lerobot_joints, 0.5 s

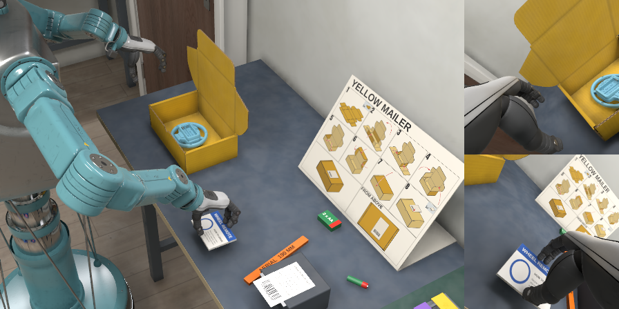R joints 38 95 -75 122 18 -31 76, 362 -437 56, 1 -3 -100, 100 -5 1, 56, tips 15 11 124, 21 80 125, 4 83 125. L joints 44 33 -56 132 15 -99 66, 435 109 153, 10 -6 -99, -99 0 -10, 71, tips 15 -4 124, 22 -90 126, 4 -89 125. Torso joints 329. Base. Camera -107 -1373 1214, 36 65 -66, 87 -49 0
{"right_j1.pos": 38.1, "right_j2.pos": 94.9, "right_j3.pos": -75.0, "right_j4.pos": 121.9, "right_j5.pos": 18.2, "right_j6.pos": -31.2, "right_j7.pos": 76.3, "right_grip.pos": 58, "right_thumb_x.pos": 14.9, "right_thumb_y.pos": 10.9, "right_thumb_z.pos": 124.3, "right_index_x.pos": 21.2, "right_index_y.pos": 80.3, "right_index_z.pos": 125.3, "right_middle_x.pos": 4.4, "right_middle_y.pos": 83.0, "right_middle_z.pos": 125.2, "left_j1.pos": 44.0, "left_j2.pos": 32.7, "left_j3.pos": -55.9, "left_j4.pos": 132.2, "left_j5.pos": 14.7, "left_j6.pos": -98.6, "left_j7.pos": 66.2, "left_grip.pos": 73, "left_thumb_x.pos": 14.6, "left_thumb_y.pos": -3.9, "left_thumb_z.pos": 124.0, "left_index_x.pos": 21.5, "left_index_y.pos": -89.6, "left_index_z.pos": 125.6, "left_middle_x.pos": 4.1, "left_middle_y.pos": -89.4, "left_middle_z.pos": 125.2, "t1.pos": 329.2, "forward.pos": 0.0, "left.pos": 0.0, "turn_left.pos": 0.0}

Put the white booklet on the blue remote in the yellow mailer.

{"right_j1.pos": 40.6, "right_j2.pos": 94.6, "right_j3.pos": -63.7, "right_j4.pos": 133.2, "right_j5.pos": 32.9, "right_j6.pos": -46.0, "right_j7.pos": 67.7, "right_grip.pos": 43, "right_thumb_x.pos": 16.1, "right_thumb_y.pos": 27.1, "right_thumb_z.pos": 122.4, "right_index_x.pos": 21.0, "right_index_y.pos": 69.6, "right_index_z.pos": 124.1, "right_middle_x.pos": 4.3, "right_middle_y.pos": 76.2, "right_middle_z.pos": 124.2, "left_j1.pos": 44.0, "left_j2.pos": 32.7, "left_j3.pos": -55.9, "left_j4.pos": 132.2, "left_j5.pos": 14.7, "left_j6.pos": -98.5, "left_j7.pos": 66.2, "left_grip.pos": 73, "left_thumb_x.pos": 14.7, "left_thumb_y.pos": -3.9, "left_thumb_z.pos": 123.9, "left_index_x.pos": 22.0, "left_index_y.pos": -90.3, "left_index_z.pos": 125.6, "left_middle_x.pos": 3.9, "left_middle_y.pos": -88.9, "left_middle_z.pos": 125.2, "t1.pos": 329.2, "forward.pos": 0.0, "left.pos": 0.0, "turn_left.pos": 0.0}
